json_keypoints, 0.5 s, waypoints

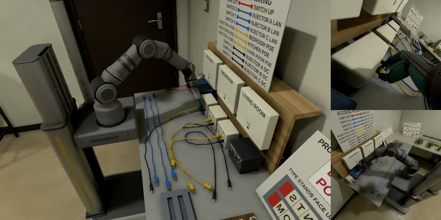R 528 77 792, 15 0 -99, -6 -100 -1, 9, tips 12 27 104, 20 48 106, 5 50 105. Base. Camera 226 -839 1455, 10 81 -58, 98 -17 -7
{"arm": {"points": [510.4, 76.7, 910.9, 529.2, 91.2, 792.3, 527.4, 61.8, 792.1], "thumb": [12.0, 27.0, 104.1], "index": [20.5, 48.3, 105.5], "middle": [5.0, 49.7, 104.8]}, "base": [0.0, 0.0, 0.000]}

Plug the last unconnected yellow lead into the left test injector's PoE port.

{"arm": {"points": [511.0, 78.6, 910.4, 529.4, 88.3, 791.8, 528.2, 68.4, 791.6], "thumb": [19.1, 66.6, 79.2], "index": [14.9, 26.4, 93.5], "middle": [4.0, 31.0, 93.7]}, "base": [0.0, 0.2, 0.000]}
